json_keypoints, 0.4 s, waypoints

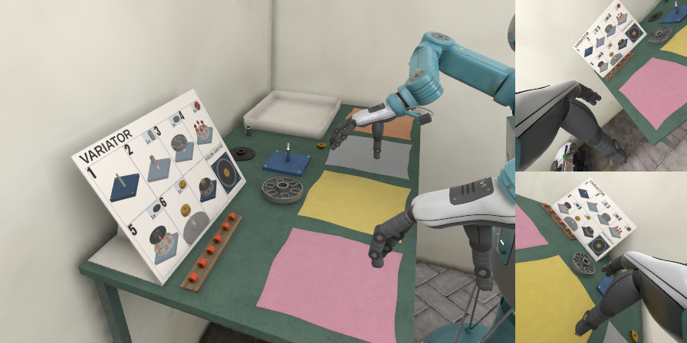R 519 -39 128, 19 7 -98, 93 29 20, 96, tips 15 -12 123, 21 106 124, 4 106 125. L 348 471 240, 0 0 -100, -100 0 0, 96, tips 15 12 123, 21 -106 124, 4 -106 125. Base. Camera 408 853 565, 35 -79 -50, -92 -40 0
{"right": {"points": [496.0, -47.0, 245.6, 465.1, -56.0, 116.3, 573.5, -22.2, 140.0], "thumb": [15.1, -12.1, 123.1], "index": [21.2, 105.7, 124.2], "middle": [4.1, 106.4, 125.3]}, "left": {"points": [347.7, 470.8, 360.2, 289.5, 470.9, 240.3, 405.5, 470.8, 240.1], "thumb": [15.1, 12.0, 123.1], "index": [21.2, -105.6, 124.2], "middle": [4.1, -106.2, 125.3]}, "base": [0.0, 0.0, 0.000]}

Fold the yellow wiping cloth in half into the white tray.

{"right": {"points": [488.9, -93.7, 222.3, 431.0, -92.1, 102.3, 546.9, -95.2, 102.3], "thumb": [15.0, -12.0, 123.1], "index": [21.2, 105.6, 124.3], "middle": [4.0, 106.3, 125.3]}, "left": {"points": [347.6, 470.9, 360.5, 289.5, 471.0, 240.5, 405.5, 470.8, 240.4]}, "base": [0.0, -0.1, 0.000]}
